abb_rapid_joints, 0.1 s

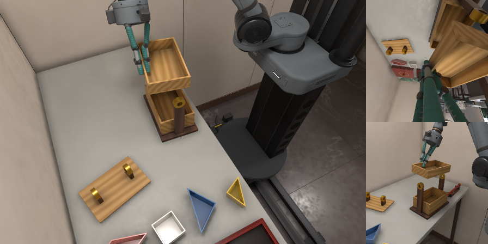R joints 4 23 26 86 1 94 -24, 588 -46 270, 9 48 -87, -63 -65 -43, 12. Torso joints 763. Base. Camera 753 561 838, -27 -53 -81, -90 45 1
MoveAbsJ [4.0,23.4,25.9,86.3,0.6,93.6,-23.5], vmax, fine, tool0;
g_MoveTo 12.1;
Set_torso [762.8];
Set_base [0.0,0.0,0.0];

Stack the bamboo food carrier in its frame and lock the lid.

MoveAbsJ [4.7,21.7,26.2,87.4,-1.1,95.5,-28.0], vmax, fine, tool0;
g_MoveTo 0.3;
